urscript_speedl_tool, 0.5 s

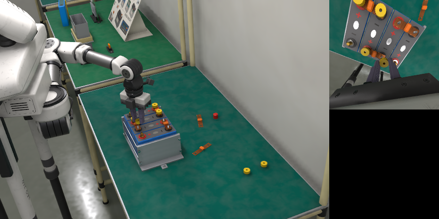R -187 980 1368, -1 100 -1, 86 0 -51, 24. Base. Camera 1160, -5 57 82, 100 8 0

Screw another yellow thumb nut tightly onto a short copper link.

speedl(in_tool([0.003, -0.013, 0.009, -0.01, 0.01, -0.06]), a=5)
rq_move(255)
set_base([0.000, 0.000, 0.000])
